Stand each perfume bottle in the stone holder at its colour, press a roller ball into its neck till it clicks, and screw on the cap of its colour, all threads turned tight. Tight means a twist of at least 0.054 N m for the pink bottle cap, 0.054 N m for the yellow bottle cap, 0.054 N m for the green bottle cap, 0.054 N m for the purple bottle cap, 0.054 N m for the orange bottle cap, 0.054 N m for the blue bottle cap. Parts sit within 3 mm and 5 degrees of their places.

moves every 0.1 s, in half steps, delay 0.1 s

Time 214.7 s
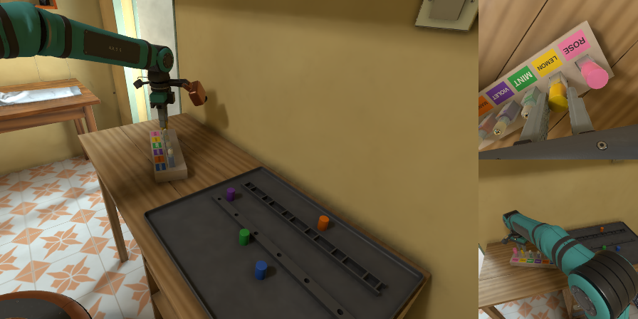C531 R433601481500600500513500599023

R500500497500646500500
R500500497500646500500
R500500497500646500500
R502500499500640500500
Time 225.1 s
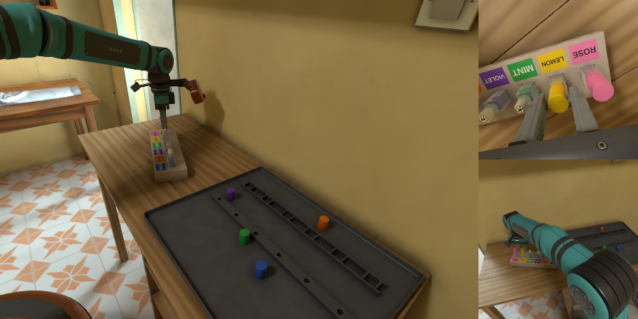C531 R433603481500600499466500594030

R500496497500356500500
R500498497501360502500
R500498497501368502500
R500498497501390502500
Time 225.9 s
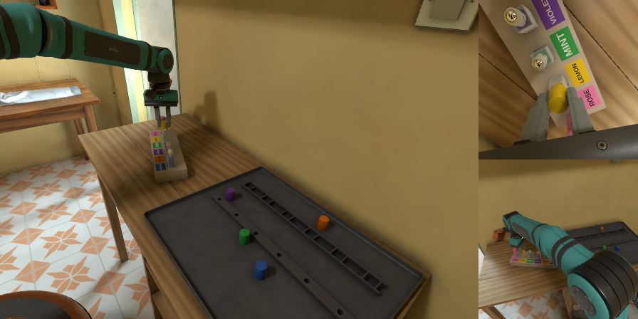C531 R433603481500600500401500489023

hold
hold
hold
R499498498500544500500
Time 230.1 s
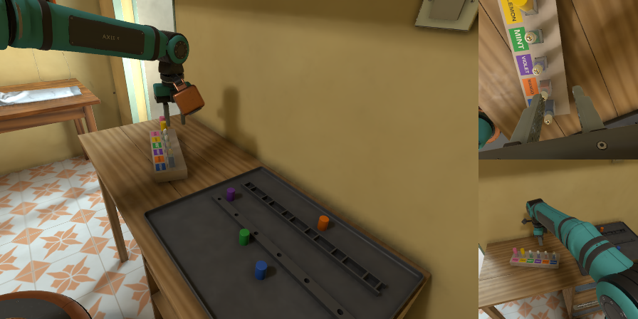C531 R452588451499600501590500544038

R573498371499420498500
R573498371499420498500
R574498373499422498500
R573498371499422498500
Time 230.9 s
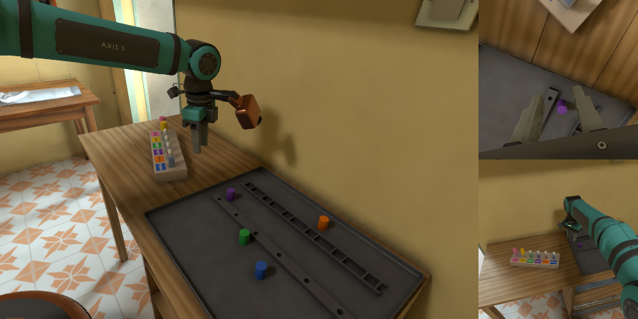C531 R476588411499600500524500597038

R572504372500422497500
R573510374500420497500
R571516375499420498500
R571524378499420498500
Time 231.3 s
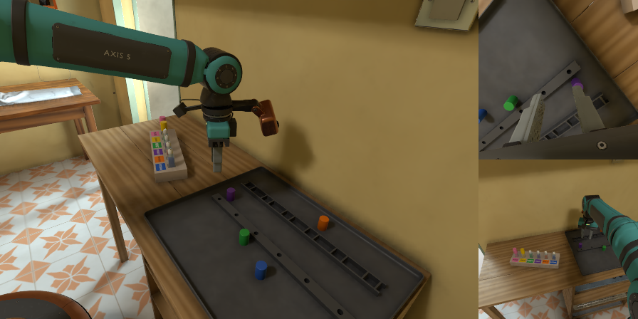C531 R488590391500600501480499598038

R569536379499422498500
R566548385500422500500
R557568399500422500500
R547582418499424498500
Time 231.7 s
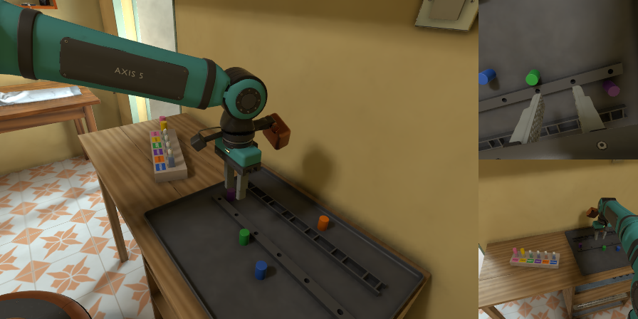C531 R500596372500600500440499580038

R530586445499432498500
R515578467499444498500
R506550485499464498500
R501526494
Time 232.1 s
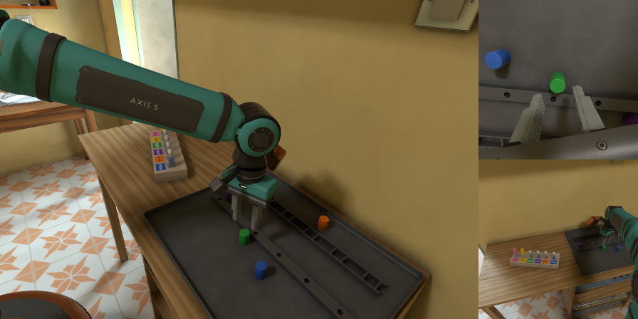C531 R505609363500600500415500553038

R499508498500494500500
hold
hold
hold
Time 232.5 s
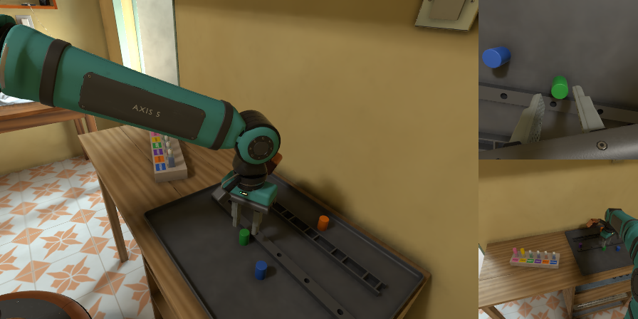C531 R505612363500600500413500549038

hold
hold
R495496504
hold
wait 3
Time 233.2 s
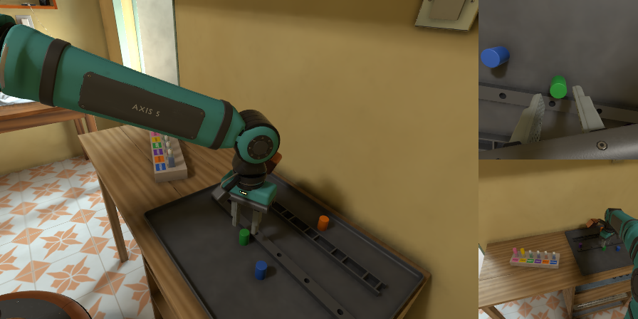C531 R505612363500600500413500549038

R497518500
R497536500
R498546501
R497538503
R496522501
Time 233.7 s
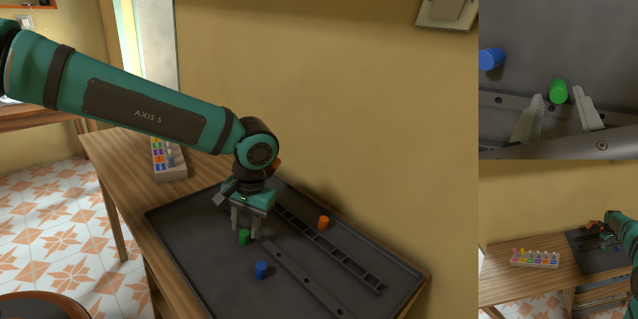C531 R505616363500600500413500549038

hold
hold
R497498500500500500482
hold
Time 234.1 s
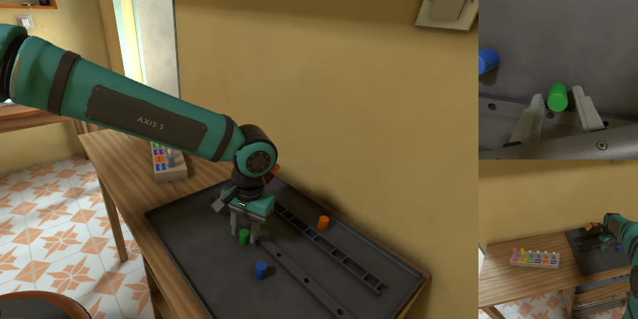C531 R505619364500600500413500549038

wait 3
R498498501500500500494
hold
hold
R498474501500486500500
R495448504500468500500
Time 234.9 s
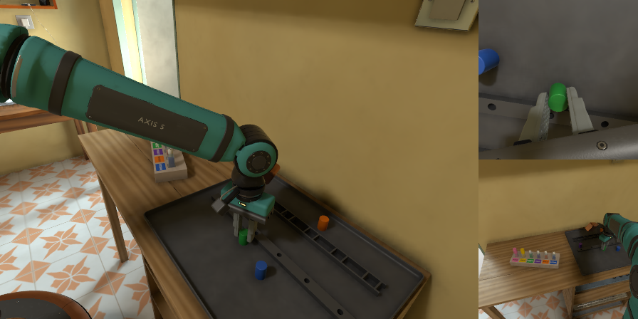C531 R505619364499600500413500549023

R485416517500446497500
R475396536502432499500
R458396562500422500500
R446406585500418500500
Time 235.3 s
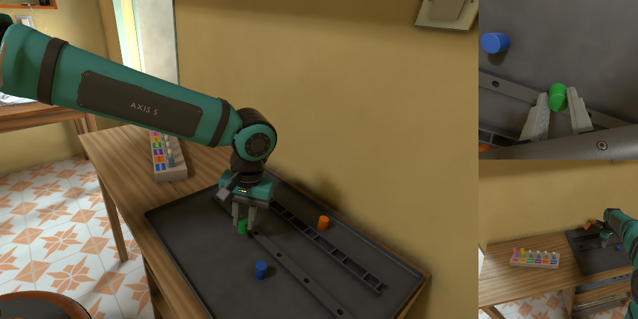C531 R503609366500600500404500527023

R434424603500414500500
R427440613500414500500
R424454619501414502500
R419466622501416502500
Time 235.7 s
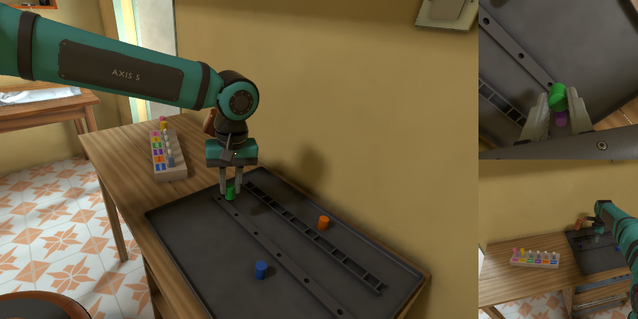C531 R494596381501600500402501480023

R419476625501416502500
R419482625501414502500
R417488626500414500500
R417492626500414500500
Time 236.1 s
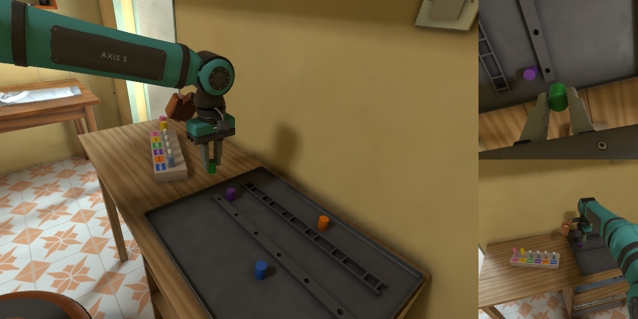C531 R482591400501600500422500438023

R417496626500414500500
R418498628501414502500
R420500627500414503500
R420500627501416502500
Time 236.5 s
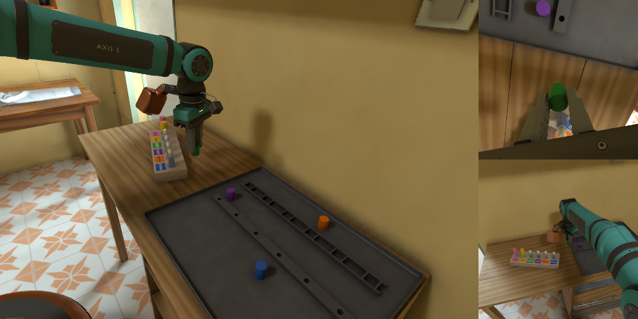C531 R469590420501600500460500409023

R419498625501416502500
R417498626501416502500
R417500626501414502500
R420498627500414500500
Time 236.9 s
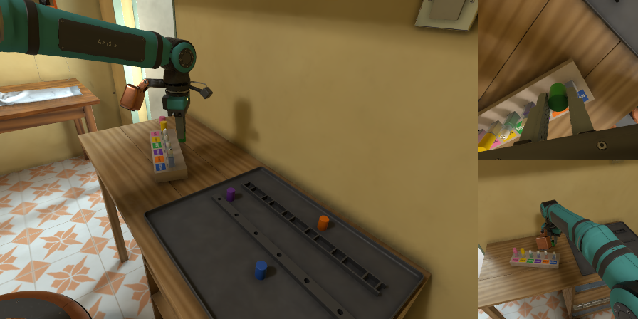C531 R456590440500600500506500400023

R422500623500414500500
R427500616500416500500
R438506594501426502500
R453512569501440502500
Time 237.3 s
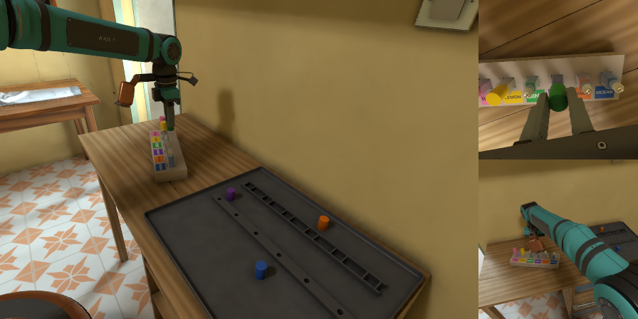C531 R443591460501600499551499414023

R472510538501462502500
hold
hold
R500498500
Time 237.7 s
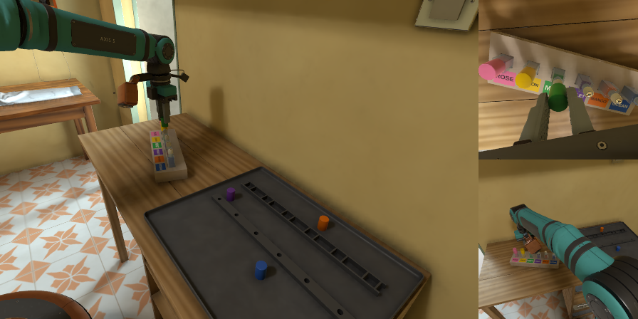C531 R437593469500600500572500431023

hold
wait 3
R501498494
hold
hold
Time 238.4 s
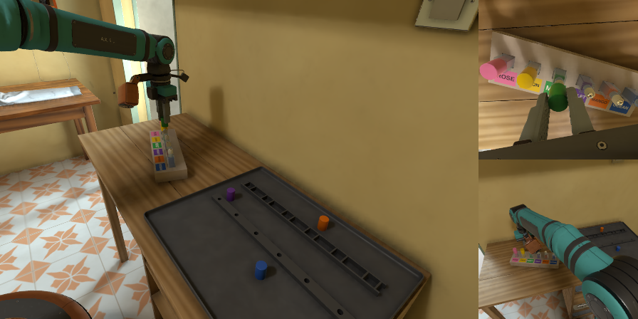C531 R437593470500600500573500431023

hold
hold
R500508497
R500520497
R500530497
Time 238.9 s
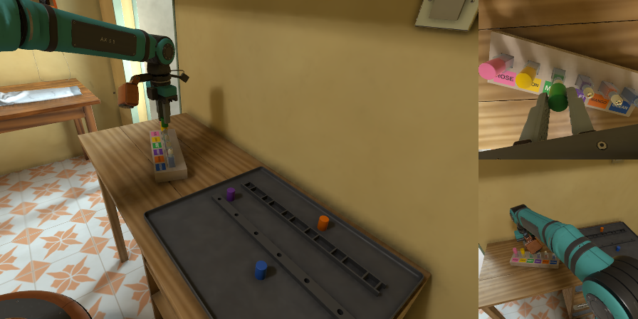C531 R437593469500600500573500431023

R500534497
R499530496
R499526498
R499516498
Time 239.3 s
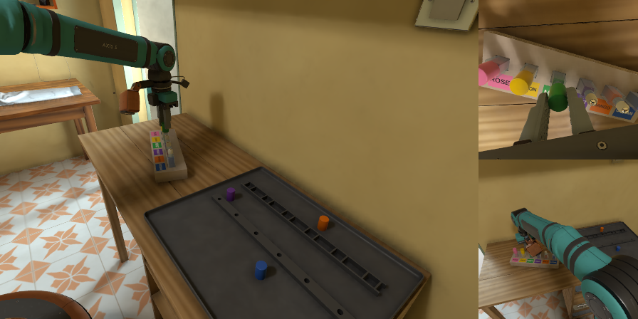C531 R437598469500600500573500431023

hold
hold
hold
R500502497500546500500
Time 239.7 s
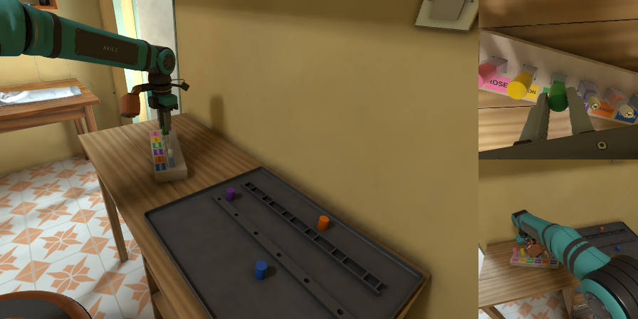C531 R437600469500600500573500431023

R500502497500590500500
R500502497500628500500
R500502497500642500500
R500502497500646500500
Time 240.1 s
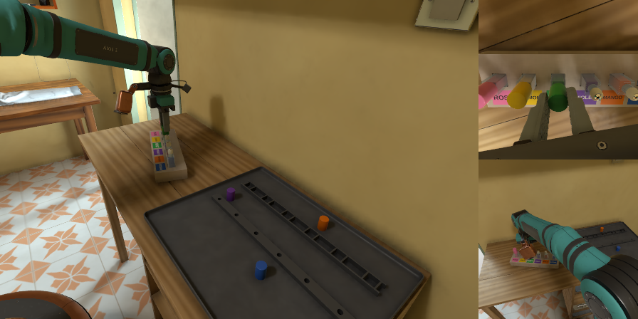C531 R437600469500600500543500410023

R500502497502648499500
R500502497502648499500
R500502497502648499500
R499502498502646499500
